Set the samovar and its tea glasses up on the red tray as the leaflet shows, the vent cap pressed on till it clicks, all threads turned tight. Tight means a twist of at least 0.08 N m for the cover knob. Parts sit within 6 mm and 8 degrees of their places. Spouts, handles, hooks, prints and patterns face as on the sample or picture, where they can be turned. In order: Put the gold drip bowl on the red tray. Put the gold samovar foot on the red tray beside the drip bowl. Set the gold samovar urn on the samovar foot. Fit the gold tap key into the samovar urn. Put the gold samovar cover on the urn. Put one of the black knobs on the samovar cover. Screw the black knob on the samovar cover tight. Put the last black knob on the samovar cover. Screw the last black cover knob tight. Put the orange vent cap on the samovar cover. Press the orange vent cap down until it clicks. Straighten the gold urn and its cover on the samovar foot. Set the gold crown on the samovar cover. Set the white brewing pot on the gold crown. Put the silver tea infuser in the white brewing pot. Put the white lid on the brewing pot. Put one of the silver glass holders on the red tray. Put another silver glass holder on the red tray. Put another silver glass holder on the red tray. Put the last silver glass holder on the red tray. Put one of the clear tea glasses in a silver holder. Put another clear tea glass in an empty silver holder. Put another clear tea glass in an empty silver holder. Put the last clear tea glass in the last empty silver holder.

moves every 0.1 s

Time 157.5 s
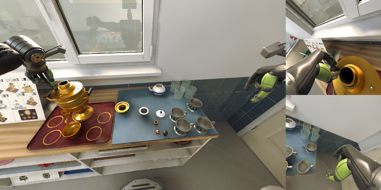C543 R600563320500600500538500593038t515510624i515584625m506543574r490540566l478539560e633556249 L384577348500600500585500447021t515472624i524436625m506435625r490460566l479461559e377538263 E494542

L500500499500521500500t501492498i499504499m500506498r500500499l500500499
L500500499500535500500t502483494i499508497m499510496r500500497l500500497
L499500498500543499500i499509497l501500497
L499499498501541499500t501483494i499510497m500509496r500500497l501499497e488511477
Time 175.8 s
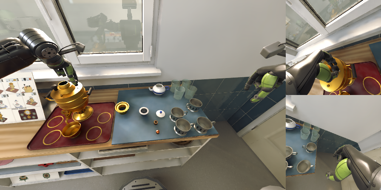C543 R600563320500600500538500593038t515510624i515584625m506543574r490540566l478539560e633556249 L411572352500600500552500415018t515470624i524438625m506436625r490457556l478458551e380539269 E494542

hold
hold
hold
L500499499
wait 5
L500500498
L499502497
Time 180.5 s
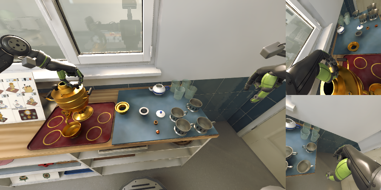C543 R600563320500600500538500593038t515510624i515584625m506543574r490540566l478539560e633556249 L411577351500600500427500432018t515471624i523438625m506437625r490457556l478459551e377549266 E494542

Lt500492498
Li499504498
Lt500493498m500502499
Li499503499
Lt500491498i500504499m500503499
Lt500488497i499506499m500504499
Li499506498
hold
Lt500494499i500503499m500502499
L499499500500499500500t500499500i500500501m500501500
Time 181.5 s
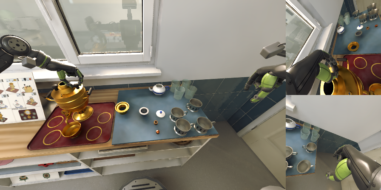C543 R600563320500600500538500593038t515510624i515584625m506543574r490540566l478539560e633556249 L411577351500600500427500432018t514470624i523438625m506437625r490457556l478459551e377549266 E494542

L498499499500496501500t500502500i500498500m500498500
L498500499500491501500t500504500i500496500m500496500
L498500499500481500500
L499499499500467500500t500502500e493492485
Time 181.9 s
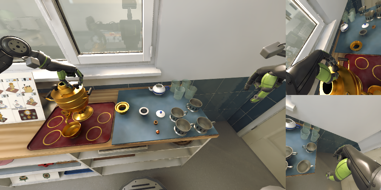C543 R600563320500600500538500593038t515510624i515584625m506543574r490540566l478539560e633556249 L411577351500600500438499422026t514474624i524434625m506433625r490457556l478459551e375549264 E494542

L500498499500457500500
L501498499500453500500
L502499500500452500500
L501499500500449500500
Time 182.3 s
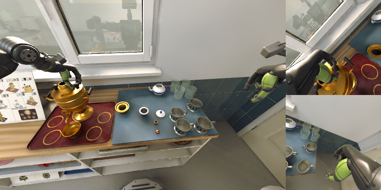C543 R600563320500600500538500593038t515510624i515584625m506543574r490540566l478539560e633556249 L411577351500600499500499400027t514475624i524433625m506432625r490457556l478459551e375544262 E494542

L501499500501447500500i500499500m500499500r500501501l500501501e515484520
L500498500501457501500r500501502
L500498500500478501500t501500500i500499500r500502506l501502505
Li500499500r500501504l501501504
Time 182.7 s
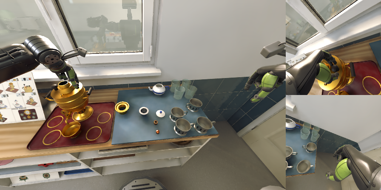C543 R600563320500600500538500593038t515510624i515584625m506543574r490540566l478539560e632556249 L411576351499600500554500416028t514475624i524432625m506432625r490459559l478460553e380539268 E494542

hold
Lr500500502l500500502
hold
Lr500500502
Lr500500502l501500502
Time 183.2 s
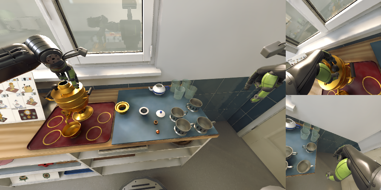C543 R600563320500600500538500593038t515510624i515584625m506543574r490540566l478539560e633556249 L411576351500600499555500416028t515475624i524432625m506431625r490459563l478461557e380539268 E494542

Lr500500502
Lr500500502
Ll500500501
Lr500501501l500500501
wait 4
L499500499501501499500t500495500i500505500m500505500
L498500500501502499500
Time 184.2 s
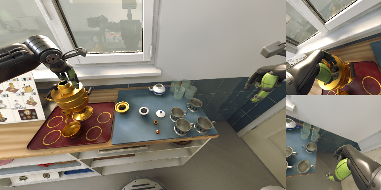C543 R600563320500600500538500593038t515510624i515584625m506543574r490540566l478539560e633556249 L411577351500600500554500416026t515474624i524433626m506433626r490460566l478461559e380540268 E494542

L498500500501503500500i500505500m500505500
L499499499500506500500t500497499i500502499m500502499
L499499499500517500500t501489497i499504499m500504498r500499498l500500498
L499499499500529499500t501483495i499507498m500507497r500500497l501500497
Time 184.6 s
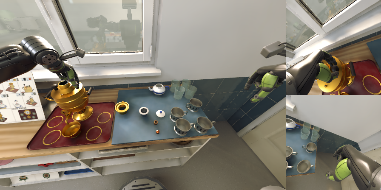C543 R600563320500600500538500593038t515510624i515584625m506543574r490540566l478539560e632556249 L411577351500600500543500410019t516471624i524437625m506436625r490460565l478461559e378541266 E494542

L498499499500539499500t501485495r500500497
L498499499500545500500t500486496i499508498m500508497r500500497l501499497e490509485
L499499499501547500500t500487496i499507498r500500497
L499499500500547499500t499488497r500500497l500500498
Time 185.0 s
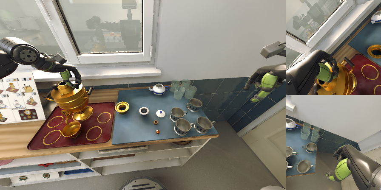C543 R600563320500600500538500593038t515510624i515584625m506543574r490540566l478539560e633556249 L411577351500600500481500402018t516469624i524438625m507436625r490460561l479460555e374545261 E494542

L499499500500545499500t499489497i499505498m499506498r500500497l500500498
L499499500501540500500l500500498
L500499499501531500500t499490497i499504499m500505498r500499498l500499498
L500499499501517500500r500499498
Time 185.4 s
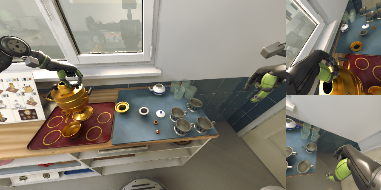C543 R600563320500600500538500593038t515510624i515584625m506543574r490540566l478539560e633556249 L411577351501600500431500428018t516470624i524437625m506436625r490460558l479460553e376549265 E494542

Ll500499499
hold
Lr500499499l500499499
Lt500494499i499503499m500503499
L500499499499499501500t500499500i500501500m500501500r500500501l500501500
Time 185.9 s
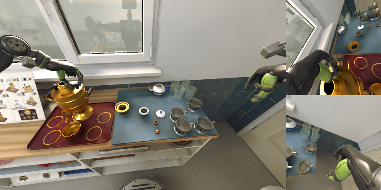C543 R600563320500600500538500593038t515510624i515584625m506543574r490540566l478539560e633556249 L411577351501600500427501431019t516470624i524437625m507436625r490458556l478458551e377549266 E494542

L500498499499496501500t500502500i500498500m500498500r500501501l500501501
L500499499500491501500t500504500i500496500m500496500e497496494
L500499499500483500500
L500499498500469500500
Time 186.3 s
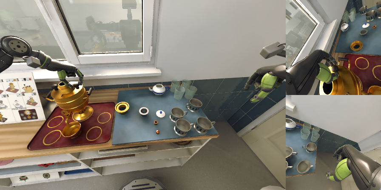C543 R600563320500600500538500593038t515510624i515584625m506543574r490540566l478539560e633556248 L411577351500600499438499422026t516474624i524434625m507432625r490459557l478459552e376548264 E494542

L500499498500457500500i500498500r500500502l500500502
L500498499500452500500r499499504l501502503e498488492
L501499500500451500500r500500504l501501505
L501499500500450500500
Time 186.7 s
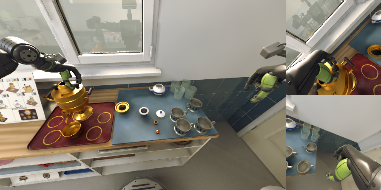C543 R600563320500600500538500593038t515510624i515584625m506543574r490540566l478539560e633556249 L411577351500600499500499400028t515474624i524432625m507432626r490459561l478461555e375543261 E494542

L501499500500447500500r500500502l500500503
L500499500501456500500r500500502
L500499500501477501500l500500502e510491512
L499499499500493500500r500500502
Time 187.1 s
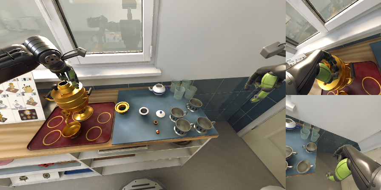C543 R600563320500600500538500593038t515510624i515584625m506543574r490540566l478539560e632556249 L411577351500600500555500417028t516475624i524432625m507432626r490459564l478461558e380539268 E494542

Lr500500502
Lt499500500
Lr500501501
Lt500496500i500505500m500505500
